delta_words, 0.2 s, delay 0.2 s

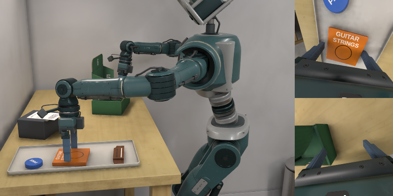R -136 445 1779, -16 97 -16, 10 18 98, 110. L -247 482 1049, 1 99 -13, -3 13 99, 110. Base. Camera 512, 0 27 96, 100 0 0

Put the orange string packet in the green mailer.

R right 1 down 5 away 1 tipaway 1 L down 10 tipaway 6 close 9 B500500500
